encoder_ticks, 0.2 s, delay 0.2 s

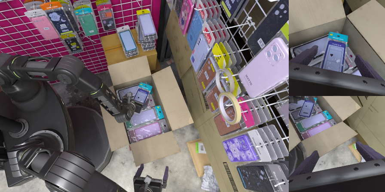R joints 11 35 -51 109 70 59 13, 455 -434 762, 49 40 -78, 82 -52 25, 110. L joints -36 83 -1 80 99 -58 142, 561 -31 635, 52 45 -73, 66 -75 0, 110. Torso joints 480. Camera 417 -408 1722, 16 32 -94, 90 -44 0
2172,2446,1472,3285,2846,2714,2195,110,1643,2991,2040,2954,3174,1384,3660,110,480

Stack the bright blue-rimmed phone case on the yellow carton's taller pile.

2172,2446,1472,3285,2846,2714,2196,110,1650,3001,2035,2944,3169,1392,3660,110,480
